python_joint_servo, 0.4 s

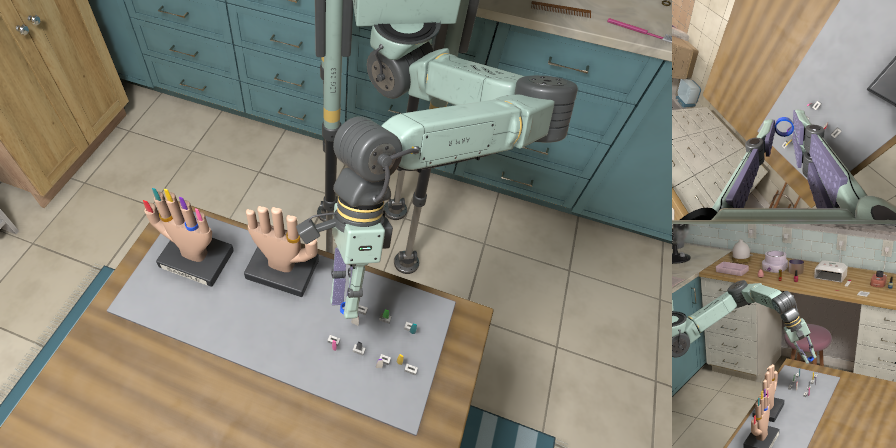R joints -38 110 72 99 87 87 16, 778 -153 186, 43 -10 -90, -90 -17 -41, 23. Torso joints 619. Camera 1144 -201 919, -57 4 -82, 6 100 1
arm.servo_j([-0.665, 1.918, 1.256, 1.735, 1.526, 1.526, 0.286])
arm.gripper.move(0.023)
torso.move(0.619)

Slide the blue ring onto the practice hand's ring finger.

arm.servo_j([-0.541, 1.980, 1.142, 1.668, 1.364, 1.706, 0.407])
arm.gripper.move(0.014)
